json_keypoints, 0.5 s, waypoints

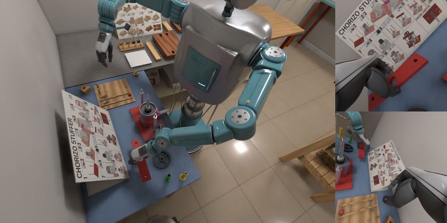R 451 -328 302, 0 0 -100, 91 42 0, 12, tips 15 28 124, 16 67 125, 6 44 74. L 605 87 70, 0 1 -100, -91 42 0, 36, tips 15 -22 124, 20 -72 125, 4 -73 125. Base. Camera 730 286 840, -45 -33 -83, -70 71 10
{"right": {"points": [451.1, -328.0, 421.8, 436.3, -334.9, 301.8, 465.5, -321.2, 301.7], "thumb": [15.0, 27.9, 124.1], "index": [15.6, 66.6, 125.2], "middle": [6.5, 43.7, 74.1]}, "left": {"points": [604.7, 85.6, 190.2, 579.5, 98.7, 70.3, 630.0, 75.2, 70.0], "thumb": [14.9, -21.9, 124.2], "index": [20.2, -72.4, 125.0], "middle": [4.4, -72.8, 125.0]}, "base": [0.0, 0.0, 0.000]}

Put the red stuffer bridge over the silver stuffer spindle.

{"right": {"points": [450.9, -328.0, 422.1, 436.4, -334.9, 302.1, 465.3, -321.3, 302.1], "thumb": [14.8, 28.2, 124.1], "index": [15.5, 66.4, 125.1], "middle": [6.4, 43.4, 73.8]}, "left": {"points": [555.9, 44.5, 383.6, 537.5, 53.5, 263.6, 574.9, 37.5, 263.6], "thumb": [18.1, -56.0, 112.0], "index": [19.9, -49.1, 118.1], "middle": [4.9, -59.6, 120.9]}, "base": [0.1, 0.2, 0.000]}
